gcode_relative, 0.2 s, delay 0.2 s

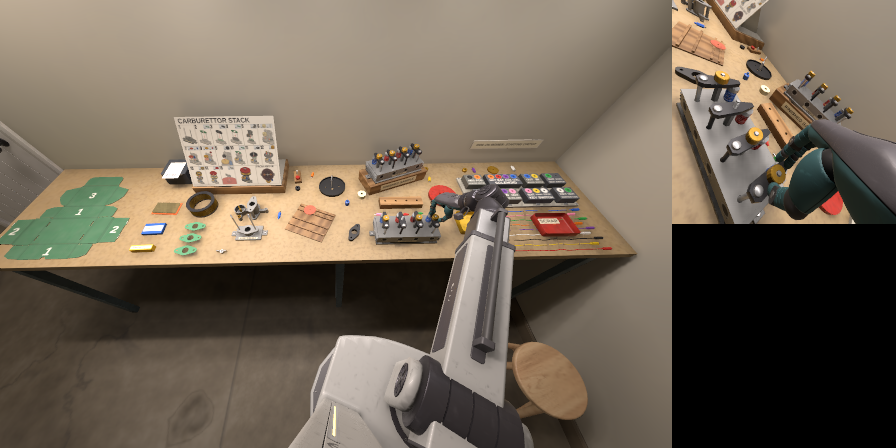R 663 4 977, 0 1 -100, 68 74 0, 28, tips 15 26 122, 23 69 123, 7 69 123, -9 32 78, -18 33 70. Base. Camera 22 195 1679, 54 20 -82, 34 -94 0

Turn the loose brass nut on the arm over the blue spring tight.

G91 G1 X-0.4 Y-0.2 Z-0.6
